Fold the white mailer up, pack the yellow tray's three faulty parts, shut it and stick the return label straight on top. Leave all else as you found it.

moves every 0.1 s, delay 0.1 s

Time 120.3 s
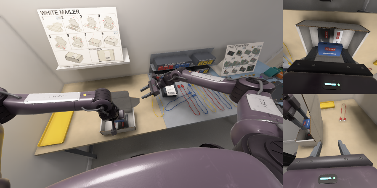C552 R499635356419557489486500599055e599567304 L461647315496596528401500486077e396554280

hold
hold
L499500499
hold
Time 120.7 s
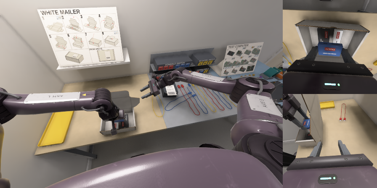C552 R499635356419557489486500599055e599567305 L461648315496596528401500486077e396554280

L498500499
hold
hold
L500499499
L500505500
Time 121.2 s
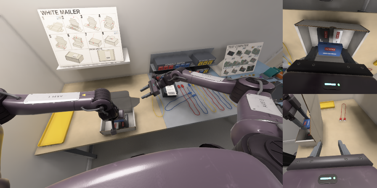C552 R499635356419557489486500599055e599567305 L460648315496596528401500486077e396554280

L499516503
L499525503e505510503
L499528501e505513502
L500526499e504515501
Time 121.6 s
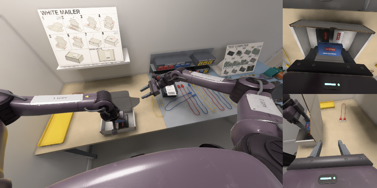C552 R499635356419557489486500599055e599567305 L460654317496596528401500486077e397557281

L500520498e503513500
L499514498e502508500
L499511499
L499508499
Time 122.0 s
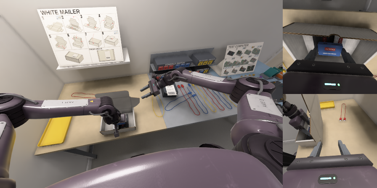C552 R499635356419557489486500599055e599567304 L460664316496596528401500486077e399562281

hold
hold
hold
hold
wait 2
